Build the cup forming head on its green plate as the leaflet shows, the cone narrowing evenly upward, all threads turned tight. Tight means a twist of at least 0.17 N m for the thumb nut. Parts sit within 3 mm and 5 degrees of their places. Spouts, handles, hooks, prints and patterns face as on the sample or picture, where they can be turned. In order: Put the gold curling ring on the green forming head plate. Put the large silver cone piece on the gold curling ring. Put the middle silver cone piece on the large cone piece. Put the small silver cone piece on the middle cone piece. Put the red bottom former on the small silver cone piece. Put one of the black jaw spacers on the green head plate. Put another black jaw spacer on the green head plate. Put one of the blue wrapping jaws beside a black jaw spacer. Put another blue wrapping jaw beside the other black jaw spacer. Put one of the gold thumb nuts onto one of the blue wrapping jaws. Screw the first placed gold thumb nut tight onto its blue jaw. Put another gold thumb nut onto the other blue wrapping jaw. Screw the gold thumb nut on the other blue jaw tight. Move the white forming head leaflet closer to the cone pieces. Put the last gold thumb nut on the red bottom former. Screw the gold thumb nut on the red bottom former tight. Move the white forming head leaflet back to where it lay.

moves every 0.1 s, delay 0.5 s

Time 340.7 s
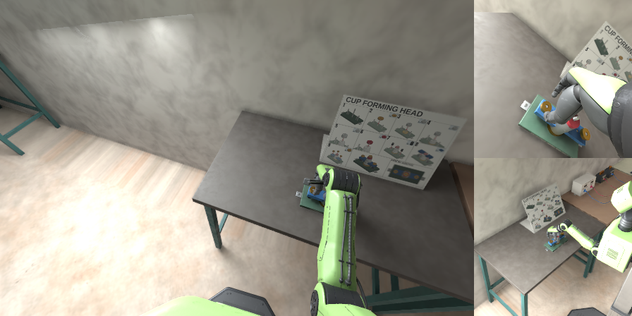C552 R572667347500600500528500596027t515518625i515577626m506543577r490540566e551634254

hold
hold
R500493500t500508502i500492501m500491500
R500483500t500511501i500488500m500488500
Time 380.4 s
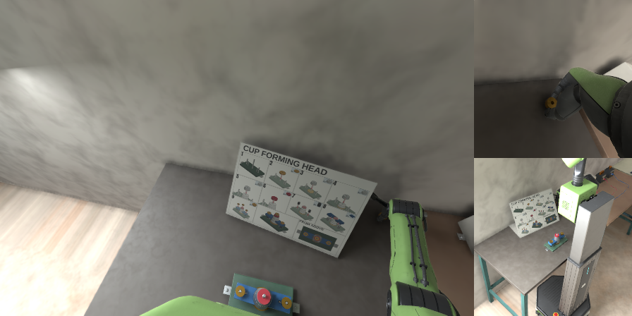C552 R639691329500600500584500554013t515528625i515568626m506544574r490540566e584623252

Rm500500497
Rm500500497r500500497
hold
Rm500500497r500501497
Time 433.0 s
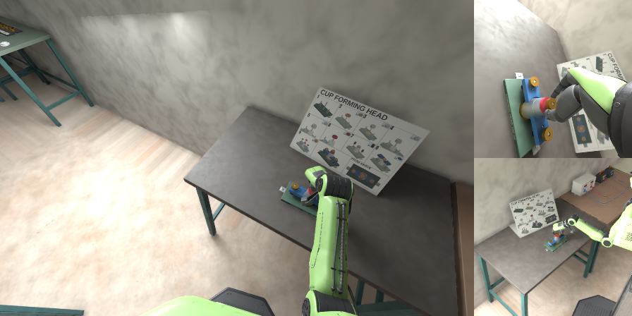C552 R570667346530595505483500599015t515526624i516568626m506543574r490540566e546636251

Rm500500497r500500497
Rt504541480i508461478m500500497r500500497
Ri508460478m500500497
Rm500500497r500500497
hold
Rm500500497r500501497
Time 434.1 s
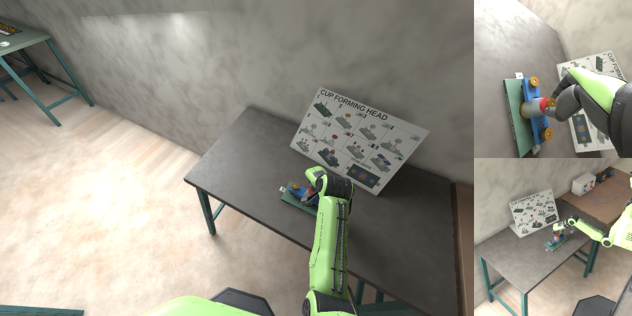C552 R570668346530595505483500599010t516529624i516564625m506543567r490540559e546636251

R502499501500514510500m500501499r499501499
R502499501500515510500
R502499501501515510500
R502499501501514509500t510541480
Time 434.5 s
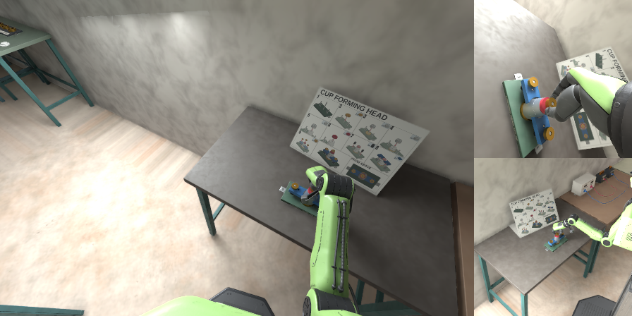C552 R570667346525597502491500600010t515529624i516564625m506544564r490542557e547635252

R502499500501512508500
R502499500501509506500t514541480
R502499500501506504500
hold
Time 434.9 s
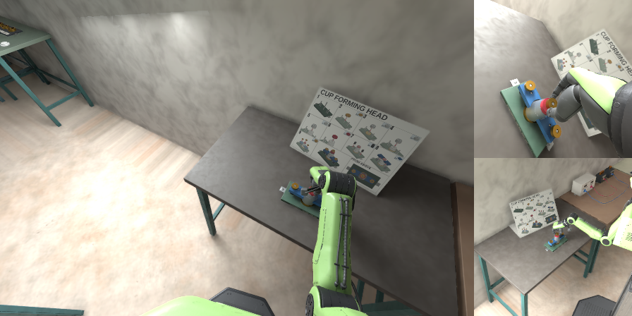C552 R570668346511599499511500599010t510529623i516564625m506545563r489543556e549635253

hold
R502499500500501500500t516541479i506462479
hold
Rt517541479
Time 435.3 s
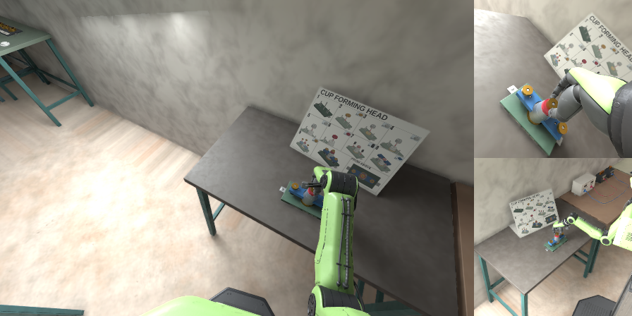C552 R570668346500600500526500597010t508530623i517563625m506545563r489543556e550635252

hold
Rt518541478
R501499500500502501500
R502499500501505503500
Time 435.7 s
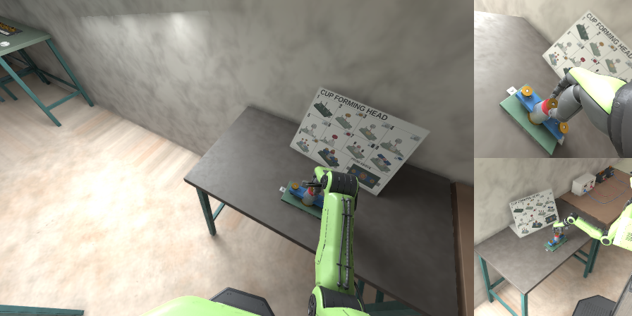C552 R570668346499600500527500596010t508529623i517563625m506545563r489543556e550635252

R502499500501508505500t519542478i507462479
R502499500502511506500
R503499499503513508500
R503499499504515509500t521542478i507463480
R504500498504514508500
R504500498504512507500t523542477
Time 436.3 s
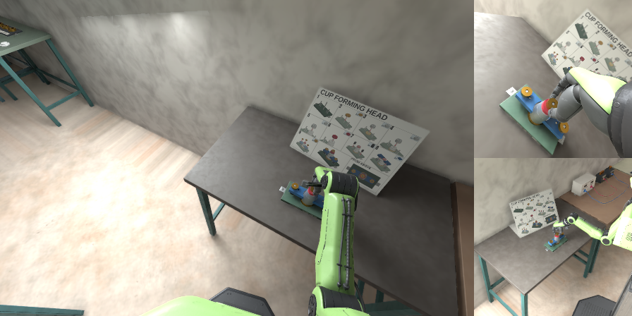C552 R570668346497600501531500595010t508529623i517563625m506545563r489543556e550635252

R503500498503510506500
R503500499502507504500
R504500498501504502500t517541478
R504501493t493511495i507465479
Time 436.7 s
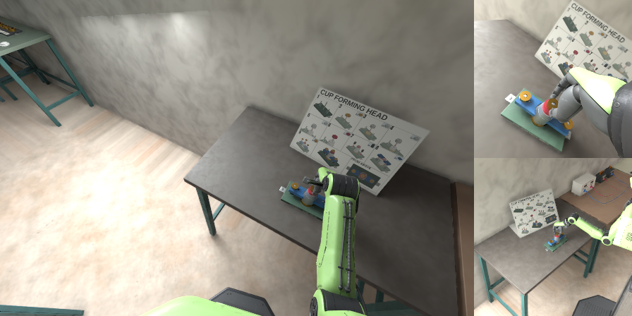C552 R569667346486599507547500588009t506530623i517563625m506545563r489543556e550636250

Rt491500504i507470481
Rt491499504
Rt492501502i507469481
Ri507468480
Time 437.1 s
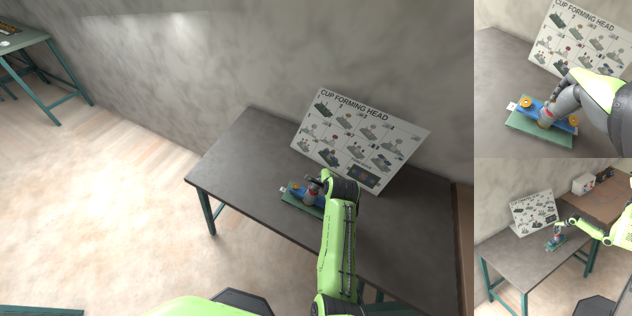C552 R570667347481597513556500583000t529563608i517554623m506545563r489543556e551636248

Rt491500501
Rt491498502i507470482m500500499r500501499
R500498497500500500500t491492506i504478487m500501497r500501498
Rt490485509i502485491
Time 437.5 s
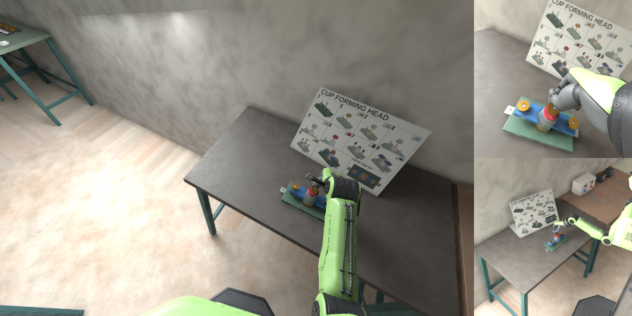C552 R571667347480597514557500582000t528566608i517553623m506545563r489543556e551636248

R500498495t490479512i500494496m500501497r500501498
Rt486473514i495504500m500501498r500501498
R498500497t482472514i491509501m500500501r501500500
Ri496507501m500498505r500499503
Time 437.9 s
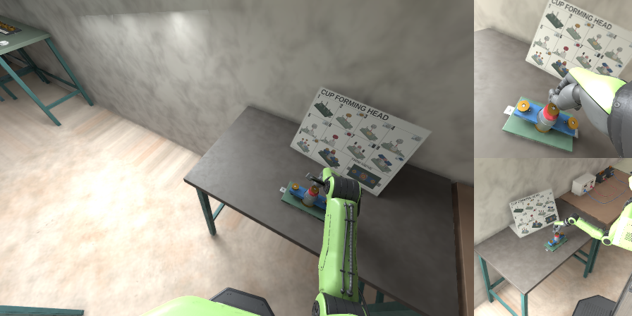C552 R570667347480597514557500582000t528565609i517553623m506545562r489543556e551636248

R500502496t493487504m500499503r500499504
R500498495t493485503i498505501m500498506r500498505
R499492495t492478503i498511501r500499505
R500488495t492475503i499516501m500500507r500499505
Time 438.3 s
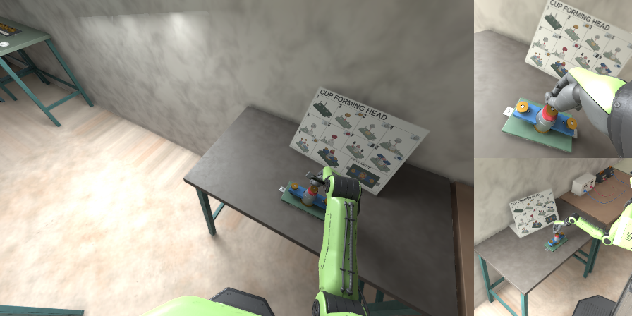C552 R571666348480597515558499582000t526548620i517554622m507546559r489544553e551636250

R500488497t495481502m500500505r500499506
R500492500t498492500r500499505
Rm500500505
hold
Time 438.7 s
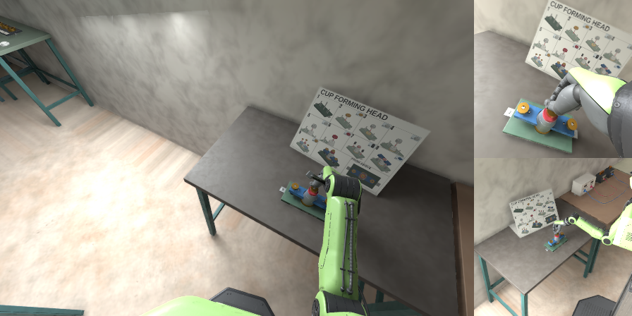C552 R570665348480597515558499582000t523541622i516562624m507544564r490542558e551635250

Rt499501500i500499501
hold
hold
hold
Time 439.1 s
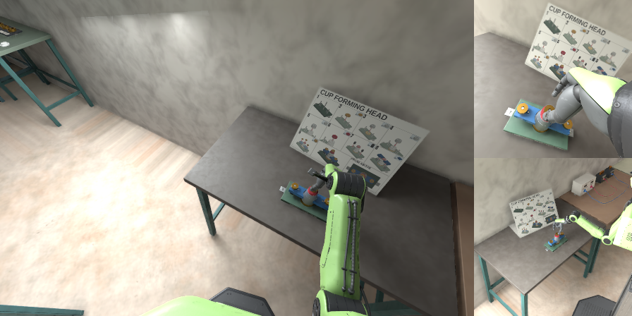C552 R570661347480597514558500582027t516518625i515576625m507544571r490541565e551635251

hold
R500498500499498499500
R500496500498495497500
R499494501498492494500
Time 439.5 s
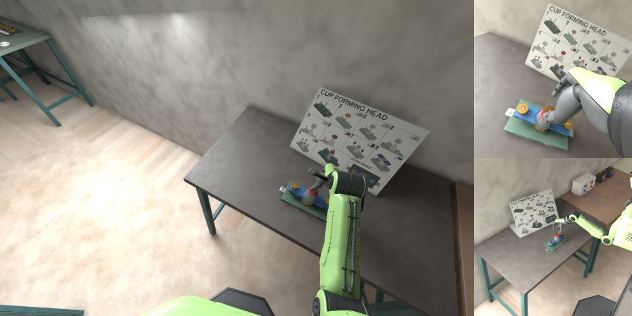C552 R570661347480597514558500582026t515519625i515575626m507544574r490541566e551635251

R499493501498490493500
R498492501496488492500
R498491501495486491500
R498491501495486491500
R499492501496488493500
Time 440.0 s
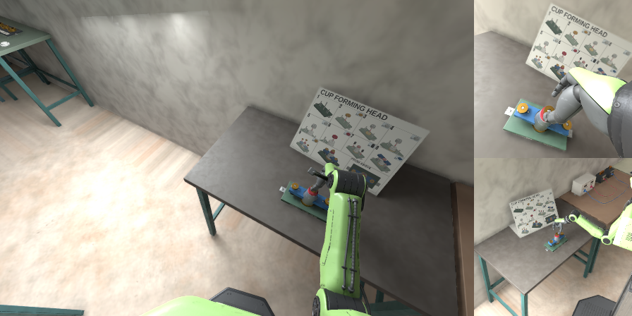C552 R571660347483598512554499584026t515519625i515575626m507544574r490541566e551635252

R499494500497492495500
R500496500498494497500
R500498500499497498500
hold
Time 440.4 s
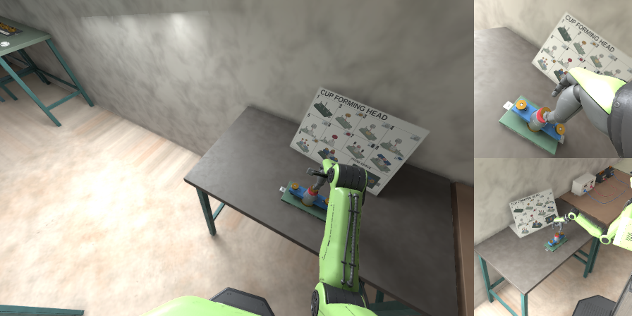C552 R570657348493600504538499593026t515519625i515575626m507544574r490541566e551634256

hold
Rt500499500i500501500m500500501
Rt500492501i501509502m499501512
Rt500482501i504519501m498510532
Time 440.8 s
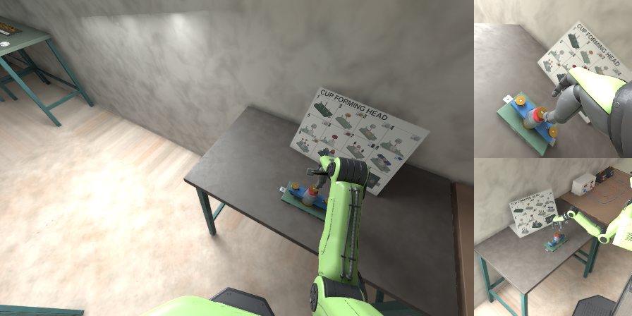C552 R570654347500600500527500596026t515519625i515575626m507544574r490541566e551633258

Rt500474499i507524499m497543546
Rt500477497i506519498m500557537
Ri505512497m502543517
Rm502525502
Rm501511499
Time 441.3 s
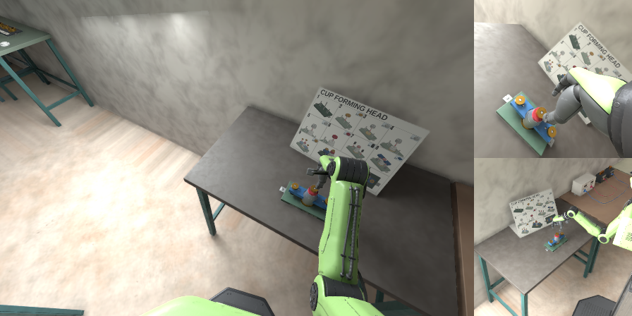C552 R570654347500600500527500596039t515511626i516585627m506545589r490541566e551633257

hold
R500499500t500508502i501499500m500497500
R500493500t500516502i501491500m500488500
R500484500t500515501m500488500
